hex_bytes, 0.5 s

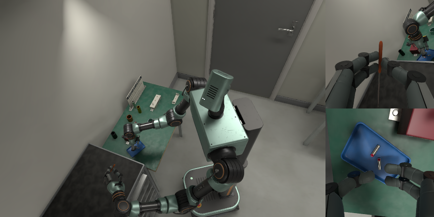R -376 1483 723, 0 100 -1, 19 0 98, 14, tips 0 -16 129, 12 15 130, -12 15 130. L -403 1106 404, -39 22 89, 69 71 13, 0, tips 0 10 145, 12 -8 146, -12 -7 146. Base. Camera 1533, -10 81 57, 99 12 0

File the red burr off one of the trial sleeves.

8027FE99C800800800E27800800800800800800800800800800800800800800800FEF800800800800800800800800800800800800
